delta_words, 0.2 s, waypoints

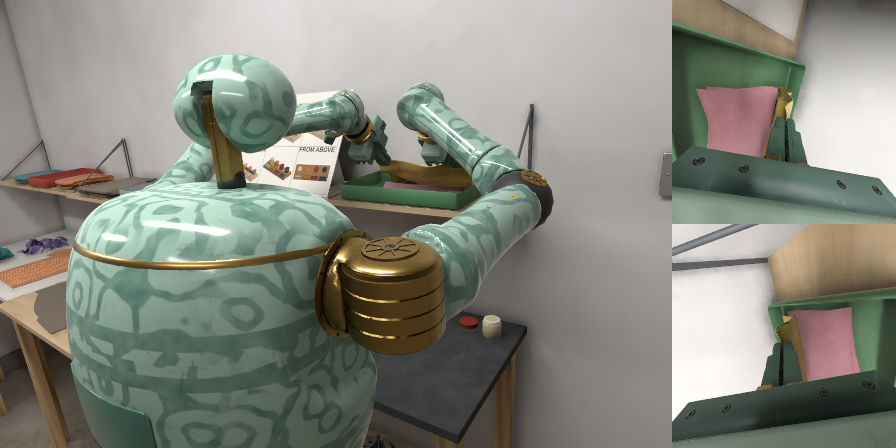R 259 175 1008, 48 64 60, -40 77 -50, 2. L 109 175 1123, 47 64 61, 40 -77 50, 2. Base. Camera 613, -2 28 96, 100 9 0

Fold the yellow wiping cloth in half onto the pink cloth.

R left 7 down 9 near 8 tipnear 2 tipleft 2 close 2 L left 7 down 9 near 8 tipnear 2 tipleft 1 close 2 B500500500
